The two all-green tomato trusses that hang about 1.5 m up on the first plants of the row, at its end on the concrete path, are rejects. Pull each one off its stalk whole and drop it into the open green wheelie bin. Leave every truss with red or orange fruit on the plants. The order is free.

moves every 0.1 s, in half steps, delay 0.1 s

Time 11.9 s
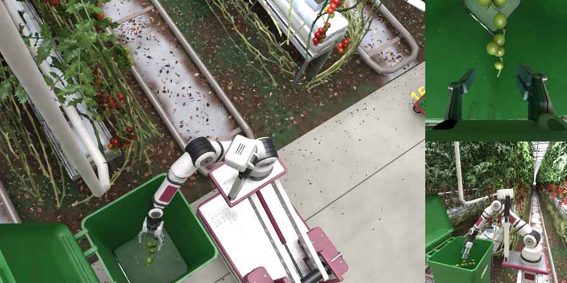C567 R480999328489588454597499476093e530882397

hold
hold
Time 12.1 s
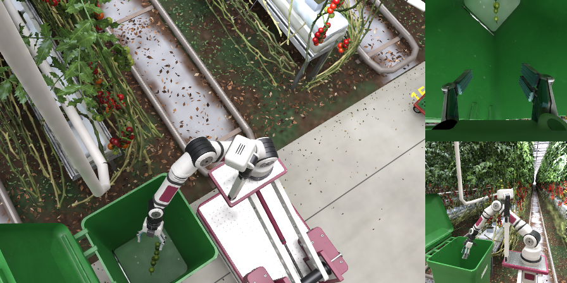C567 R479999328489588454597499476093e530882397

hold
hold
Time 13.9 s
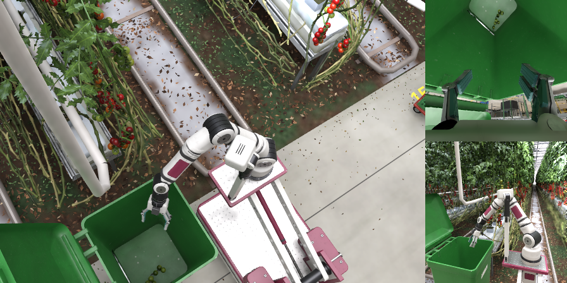C567 R486969350487586451597500476093e551858418

R521412565496502502500
R521414563494502501500
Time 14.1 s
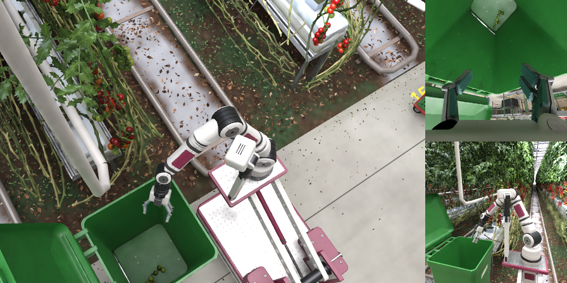C567 R488960358486585449597501475093e560853422

R521414565492502501500
R521414567492504501500
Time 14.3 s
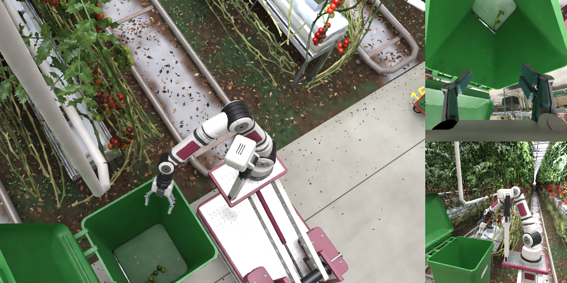C567 R490951365485584448597501474093e568849425

R521416567492506501500
R521416567492506503500
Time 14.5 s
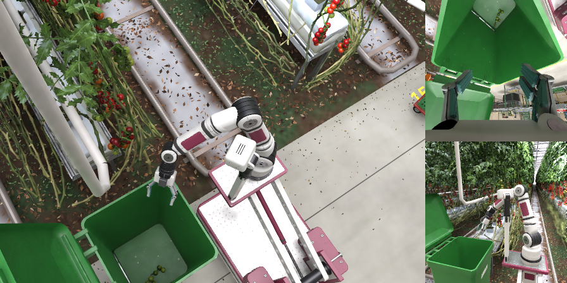C567 R492942372483582445596501472093e577846426

R521416567490506503500
R523416569490506503500
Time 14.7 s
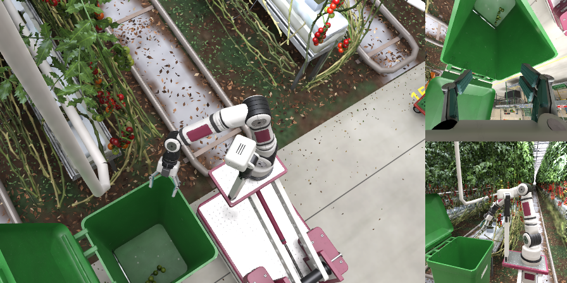C567 R494933380481580443595501469093e585844425

R522416571489508505500
R520416571487508505500
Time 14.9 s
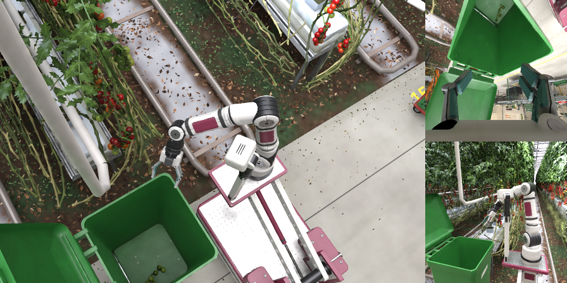C567 R497925387478577441594501467093e593843423

R520418571487508505500
R518420572487510505500
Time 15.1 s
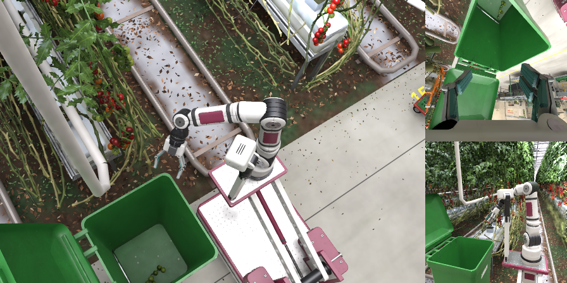C567 R499916395475574438593501464093e598842422

R518416574487510505500
R514418572487510505500
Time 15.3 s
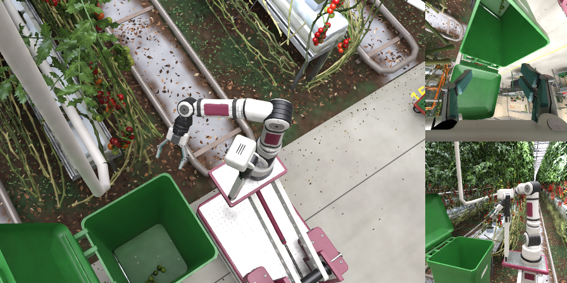C567 R501907403471571436592502460093e601842420

R510420574487512507500
R506422575487512507500
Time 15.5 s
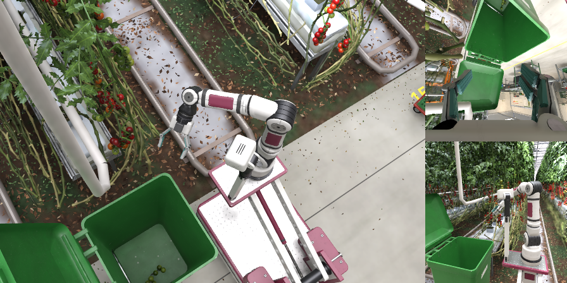C567 R502899411467567434590502456093e603842420

R503422579489514507500
R499422578487514509500
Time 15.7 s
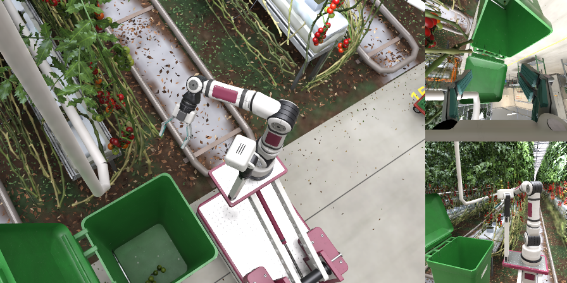C567 R503891420462563433588502452093e603842420

R495422580487514509500
R490426577487516509500
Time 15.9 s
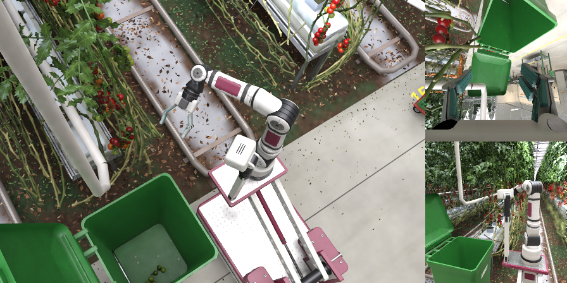C567 R503882428456559432585502447093e602842422

R487424579487518511500
R483426581487518511500
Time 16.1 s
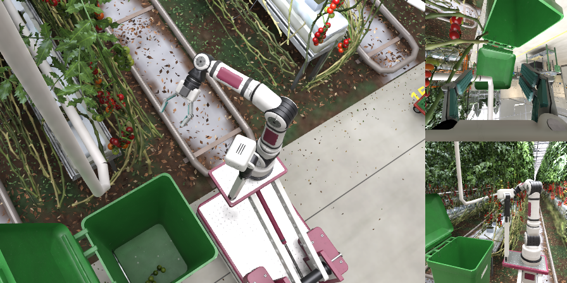C567 R501874437450554433581502442093e600842425

R479428580489518511500
R475430582489520513500
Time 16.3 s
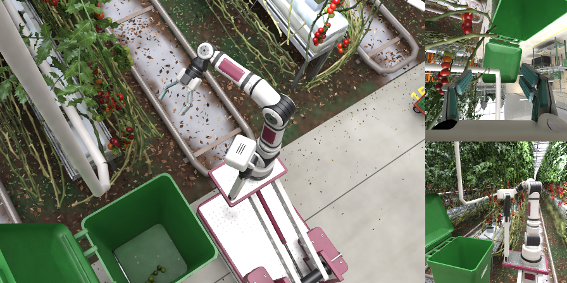C567 R499866446444549434577502436093e598842429

R471432579489520513500
R467432581487520513500
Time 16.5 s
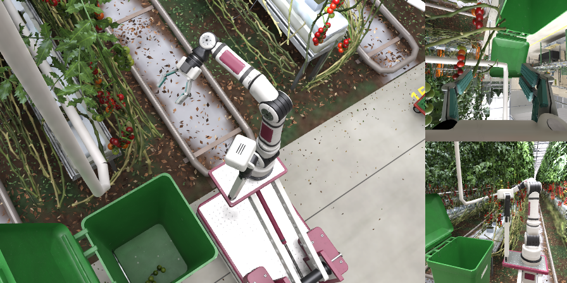C567 R497859455437544436572503431093e595843433

R467432581487520513500
R467432583489522513500
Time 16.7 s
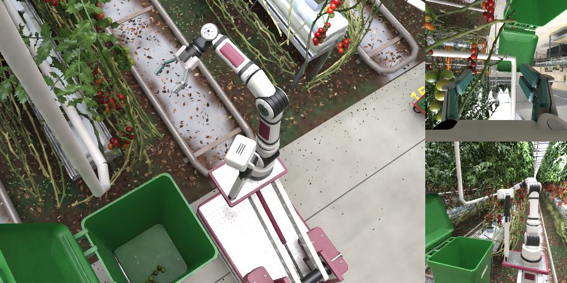C567 R493852464431538439567503426093e592844438

R465430583489522513500
R465432581487522513500
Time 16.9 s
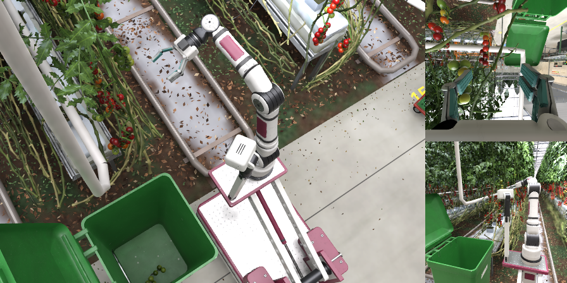C567 R490845473425533443561502421093e588846443

R467434579486520515500
R475444564491518513500
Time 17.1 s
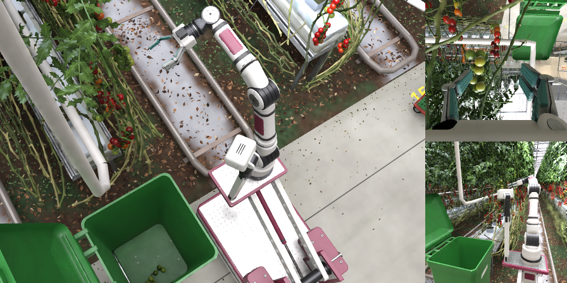C567 R486838482419527448555501416093e585848449

R481460548493514509500e477516526
R489476523
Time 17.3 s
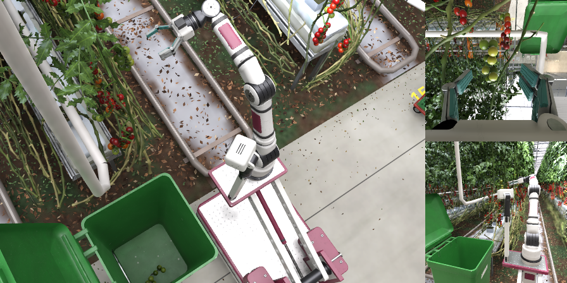C567 R484832488415523452550500413093e582850452

hold
R500494498
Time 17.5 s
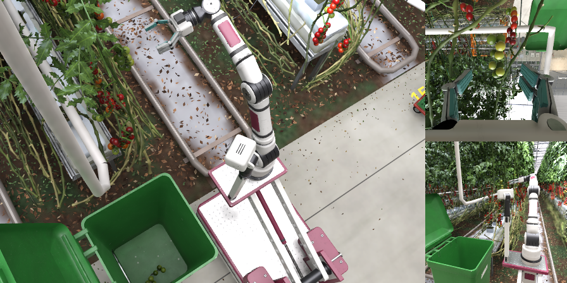C567 R482831490414521453548500413093e582850453

hold
R498498496
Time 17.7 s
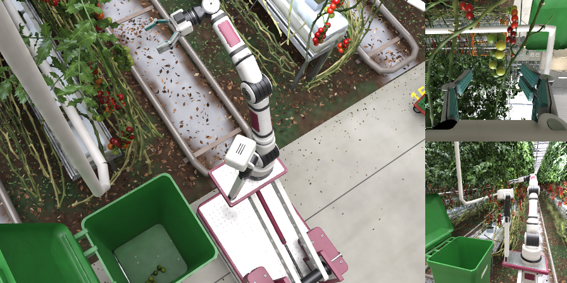C567 R482831490414521453548500412093e581850453

R481496486500502500500
R461494474
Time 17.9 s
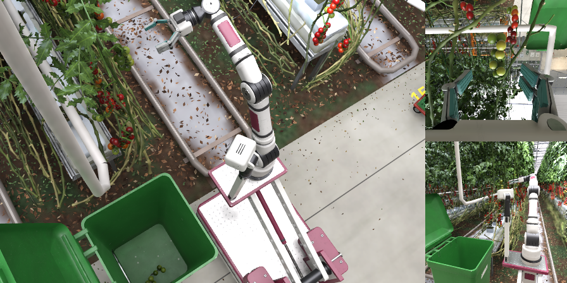C567 R482831490414521453548500412093e581850452

R442494459500504498500
R429494452502506498500
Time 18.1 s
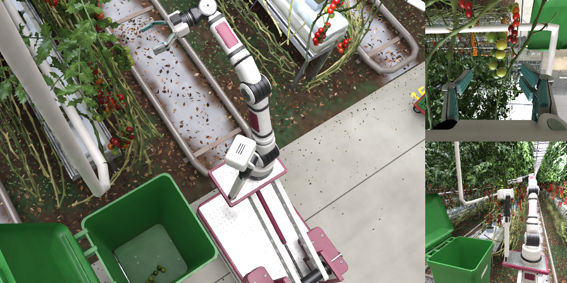C567 R476831487414521454547500412093e579851451

R423496451
R422500455500502500500
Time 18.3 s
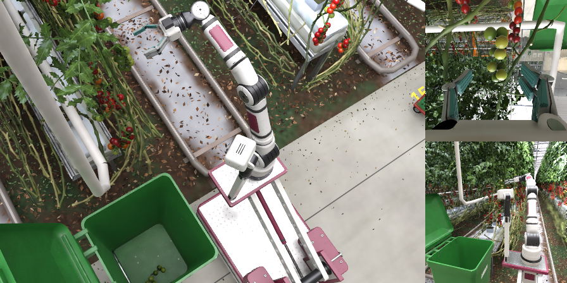C567 R468830481413522456546500411093e575851450

R432500462
R445498468500502500500
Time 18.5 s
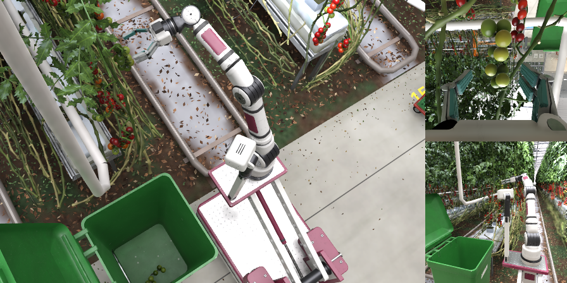C567 R459831477413522456545500411093e571853451

R460500476
R472500481
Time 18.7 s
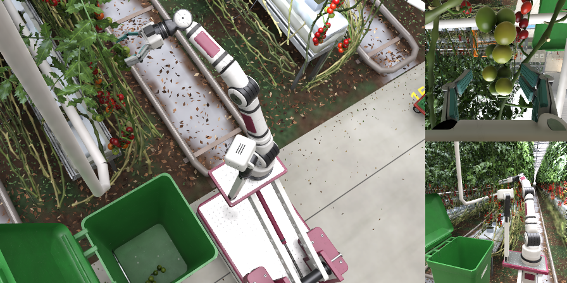C567 R453831474413522456545500411093e568854451

R483498488
R491496493
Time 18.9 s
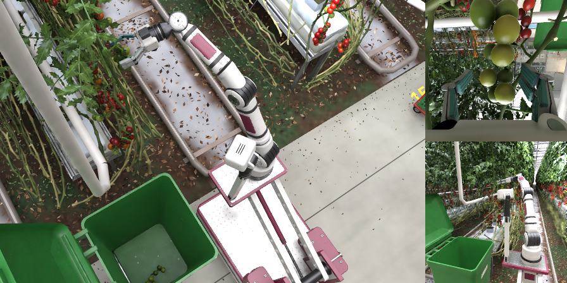C567 R450832472413522456545500411093e566855451

R496496498
hold
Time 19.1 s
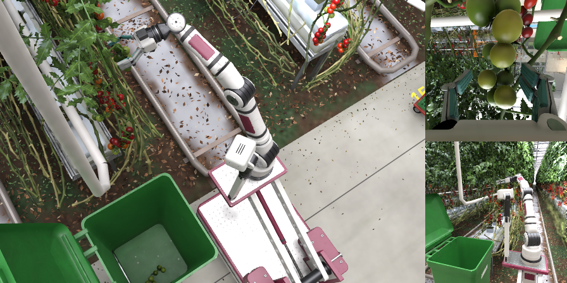C567 R449832472413522456545500410093e566855451

hold
R504496498500500500460
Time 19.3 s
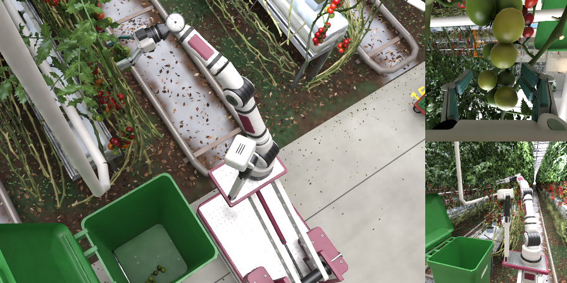C567 R449832472413522456545500410093e566856451

R504496498500500500460
R504496498500500500460
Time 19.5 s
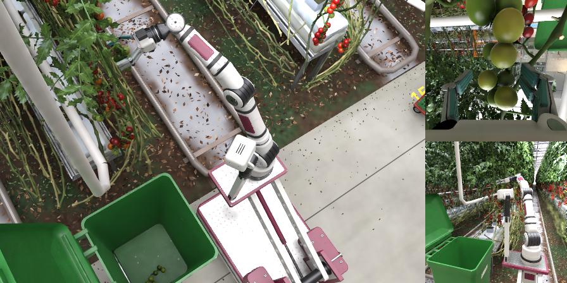C567 R449832472413522456545500410080e566855451

R504494498500500500477
hold
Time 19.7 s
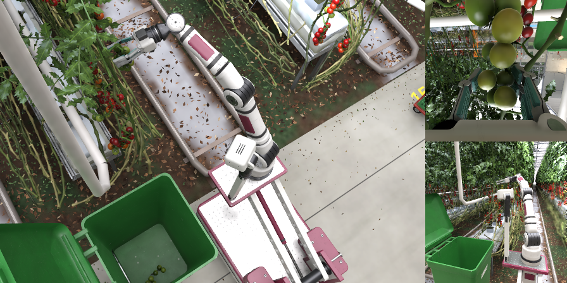C567 R449832471413522456545499411055e566855451

R502496500
hold
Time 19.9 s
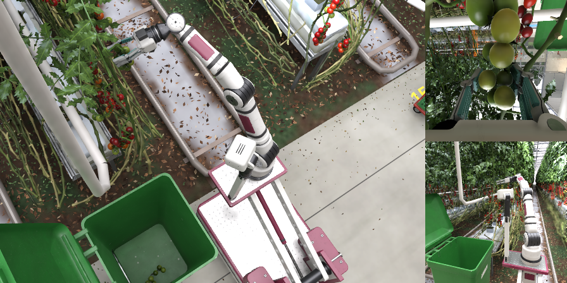C567 R449832471413522456545499411053e566855451

hold
R505496494502500500493
R509496489502500500504
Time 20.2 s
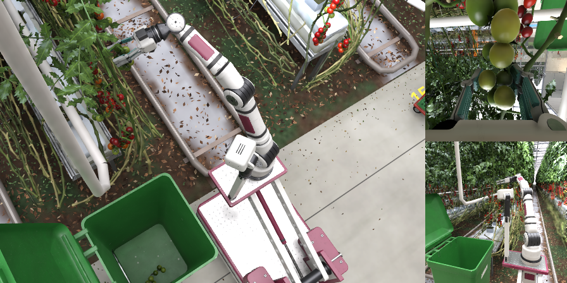C567 R449832471413522456545499411052e566855451

R514496481
R519496474
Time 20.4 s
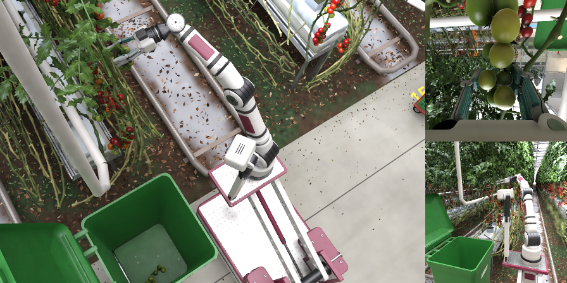C567 R450832470413523455546500411053e567855450

R519494478
R518494484500500500500
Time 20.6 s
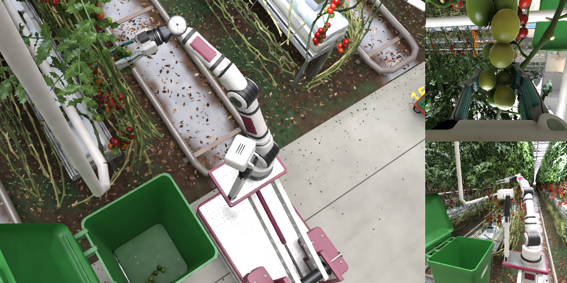C567 R452832468413522457544500410053e570852447

R531496495
R550496505
